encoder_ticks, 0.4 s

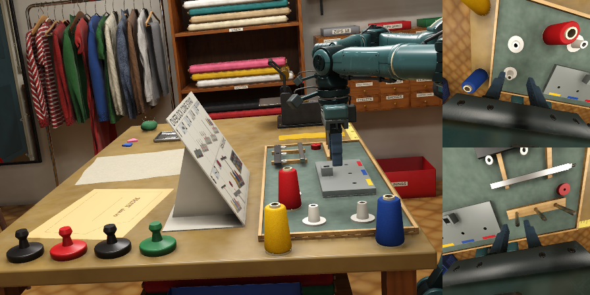R joints 96 59 -95 116 -87 89 -124, 406 -247 128, 0 -1 -100, 1 -100 1, 32. L joints 102 53 -98 109 -83 89 -124, 433 231 151, 0 0 -100, 0 -100 0, 46. Torso joints 428. Base. Camera 539 1387 476, 12 -96 -24, -99 -10 -10
3145,2720,964,3367,1056,3066,642,32,3211,2655,927,3294,1105,3061,631,46,428,0,0,2048

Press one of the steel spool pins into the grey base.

3082,2728,938,3372,994,3005,641,32,3212,2655,927,3293,1105,3061,631,46,428,0,0,2048
